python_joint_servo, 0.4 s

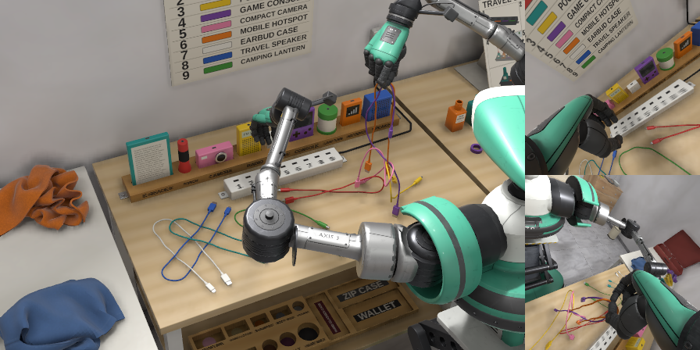R joints 123 7 -81 52 137 -99 -62, 483 55 373, 0 -1 -100, -51 86 -1, 0, tips 17 40 107, 19 52 108, 6 45 63, -10 43 56, -22 42 51. L joints 108 64 -87 103 71 -71 41, 588 277 195, 0 1 -100, -100 0 0, 24, tips 15 -28 124, 21 -66 126, 4 -67 125, -12 -67 122, -28 -69 109. Torso joints 200. Base. Camera -632 865 1324, 67 -30 -67, -41 -91 1
right.servo_j([2.155, 0.129, -1.408, 0.903, 2.383, -1.726, -1.085])
right.gripper.move(0.000)
right.move_thumb(0.017, 0.040, 0.107)
right.move_index(0.019, 0.052, 0.108)
right.move_middle(0.006, 0.045, 0.063)
right.move_ring(-0.010, 0.043, 0.056)
right.move_little(-0.022, 0.042, 0.051)
left.servo_j([1.890, 1.120, -1.521, 1.794, 1.247, -1.231, 0.717])
left.gripper.move(0.024)
left.move_thumb(0.015, -0.028, 0.124)
left.move_index(0.021, -0.066, 0.126)
left.move_middle(0.004, -0.067, 0.125)
left.move_ring(-0.012, -0.067, 0.122)
left.move_little(-0.028, -0.069, 0.109)
torso.move(0.200)
base.move(0.000, 0.000, 0.000)

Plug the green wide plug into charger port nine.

right.servo_j([2.168, 0.132, -1.389, 0.889, 2.393, -1.712, -1.038])
right.move_thumb(0.020, 0.052, 0.099)
right.move_index(0.022, 0.041, 0.100)
right.move_middle(0.006, 0.044, 0.063)
left.servo_j([1.890, 1.121, -1.521, 1.795, 1.247, -1.231, 0.718])
left.move_thumb(0.015, -0.027, 0.125)
left.move_index(0.021, -0.066, 0.125)
left.move_ring(-0.012, -0.068, 0.122)
